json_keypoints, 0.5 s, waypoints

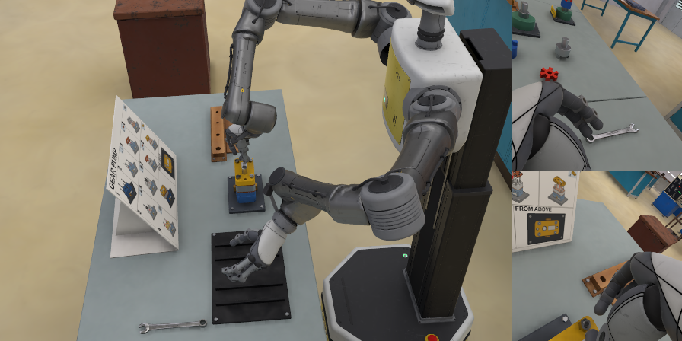R 564 -33 127, -1 0 -100, 50 -87 0, 9, tips 17 33 122, 18 69 124, 7 47 80, -11 44 71. L 596 383 157, 76 -27 -59, -18 -96 21, 68, tips 12 -9 134, 26 -93 135, 7 -93 135, -11 -44 71. Base. Camera 555 1336 1279, -2 -75 -66, -100 6 -3
{"right": {"points": [564.6, -32.7, 246.8, 556.6, -20.3, 126.8, 571.1, -45.4, 126.8], "thumb": [16.8, 33.0, 122.4], "index": [18.1, 69.0, 124.1], "middle": [6.8, 47.1, 80.0], "ring": [-10.6, 43.8, 71.5]}, "left": {"points": [504.5, 415.4, 227.7, 588.0, 340.6, 166.5, 604.1, 424.9, 148.3], "thumb": [11.7, -8.7, 133.9], "index": [25.8, -92.5, 135.5], "middle": [7.3, -92.6, 135.1], "ring": [-10.7, -43.6, 71.2]}, "base": [0.0, 0.0, 0.000]}

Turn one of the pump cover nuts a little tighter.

{"right": {"points": [568.7, -32.2, 228.6, 562.9, -23.6, 108.6, 572.9, -41.0, 108.5], "thumb": [18.0, 39.1, 122.4], "index": [18.9, 61.8, 124.0], "middle": [6.7, 47.2, 80.2], "ring": [-10.5, 43.8, 70.7]}, "left": {"points": [504.7, 415.3, 227.6, 588.2, 340.4, 166.4, 604.3, 424.9, 148.2], "thumb": [11.5, -8.2, 133.8], "index": [25.7, -92.6, 135.5], "middle": [7.2, -93.4, 135.1], "ring": [-10.8, -43.2, 70.6]}, "base": [0.0, 0.1, 0.001]}
